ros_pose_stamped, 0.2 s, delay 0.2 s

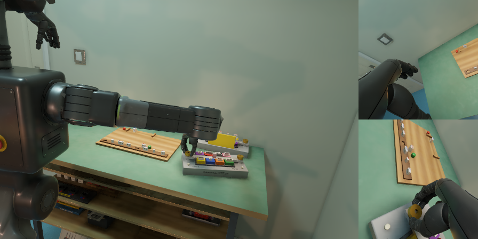R 447 -494 79, -1 -1 -100, 69 73 -1, 23, tips 14 28 124, 23 66 125, 6 66 125, -10 41 62, -21 40 56. L 385 123 500, 0 0 -100, -100 0 0, 96, tips 15 12 123, 21 -106 124, 4 -106 125, -13 -107 122, -28 -104 102. Base. Camera -558 -544 598, 93 10 -34, 14 -99 9
right_pose: {position: {x: 0.4468, y: -0.4938, z: 0.0786}, orientation: {x: -0.369, y: -0.929, z: 0.005, w: 0.002}}
right_gripper: {position: 0.0226}
right_thumb: {thumb_x: 0.0142, thumb_y: 0.0283, thumb_z: 0.1242}
right_index: {index_x: 0.0235, index_y: 0.0660, index_z: 0.1253}
right_middle: {middle_x: 0.0063, middle_y: 0.0659, middle_z: 0.1254}
right_ring: {ring_x: -0.0100, ring_y: 0.0405, ring_z: 0.0620}
right_little: {little_x: -0.0208, little_y: 0.0397, little_z: 0.0556}
left_pose: {position: {x: 0.3853, y: 0.1230, z: 0.5002}, orientation: {x: 0.707, y: -0.708, z: -0.002, w: 0.001}}
left_gripper: {position: 0.0960}
left_thumb: {thumb_x: 0.0151, thumb_y: 0.0120, thumb_z: 0.1231}
left_index: {index_x: 0.0211, index_y: -0.1057, index_z: 0.1242}
left_middle: {middle_x: 0.0040, middle_y: -0.1062, middle_z: 0.1253}
left_ring: {ring_x: -0.0125, ring_y: -0.1069, ring_z: 0.1215}
left_little: {little_x: -0.0281, little_y: -0.1044, little_z: 0.1022}
base: {forward: 0.0000, left: 0.0000, turn_left: 0.000}

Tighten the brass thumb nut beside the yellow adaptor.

right_pose: {position: {x: 0.4459, y: -0.4929, z: 0.0783}, orientation: {x: -0.619, y: -0.785, z: 0.002, w: 0.002}}
right_gripper: {position: 0.0074}
right_thumb: {thumb_x: 0.0162, thumb_y: 0.0330, thumb_z: 0.1230}
right_index: {index_x: 0.0236, index_y: 0.0628, index_z: 0.1245}
right_middle: {middle_x: 0.0063, middle_y: 0.0615, middle_z: 0.1240}
right_ring: {ring_x: -0.0099, ring_y: 0.0405, ring_z: 0.0585}
right_little: {little_x: -0.0208, little_y: 0.0400, little_z: 0.0529}
left_pose: {position: {x: 0.3855, y: 0.1233, z: 0.5001}, orientation: {x: 0.707, y: -0.707, z: -0.002, w: 0.001}}
base: {forward: 0.0001, left: 0.0000, turn_left: -0.001}
